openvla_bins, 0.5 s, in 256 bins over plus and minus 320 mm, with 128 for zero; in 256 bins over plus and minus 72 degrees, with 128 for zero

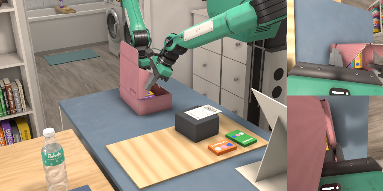R -7 -65 1730, 4 92 40, -40 -35 85, 9. L 18 -35 1458, -50 75 43, -25 -60 76, 0. Base. Camera 676, -5 -92 -39

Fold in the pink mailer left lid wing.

128 128 128 128 128 128 0 121 122 147 104 118 116 0 128 128 128
